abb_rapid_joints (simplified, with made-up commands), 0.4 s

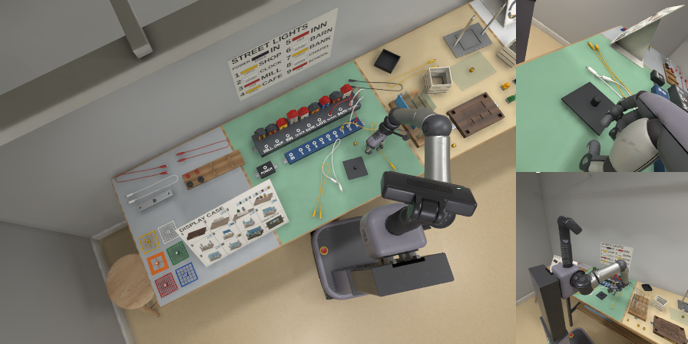R joints 110 16 7 83 22 -59 -122, 412 -123 60, -31 -1 -95, -20 98 5, 11, tips 14 23 91, 14 56 92, 5 36 62, -9 34 55. Torso joints 823. Base. Camera -34 352 1687, 28 3 -96, -21 -97 -9
MoveAbsJ [110.1,15.8,7.4,83.4,21.8,-59.1,-121.6], v10, fine, tool0;
g_MoveTo 10.8;
Set_thumb [14.2,22.9,90.7];
Set_index [14.5,56.1,91.6];
Set_middle [5.4,36.4,62.0];
Set_ring [-8.6,33.7,55.5];
Set_torso [822.8];
Set_base [0.0,0.0,0.0];

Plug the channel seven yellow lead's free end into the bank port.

MoveAbsJ [99.7,11.6,1.9,70.5,14.0,-76.2,-116.6], v200, fine, tool0;
g_MoveTo 10.9;
Set_thumb [13.6,22.4,90.6];
Set_index [14.9,56.3,91.4];
Set_middle [5.4,36.4,62.2];
Set_ring [-8.6,33.7,55.6];
Set_base [-0.1,0.0,0.0];
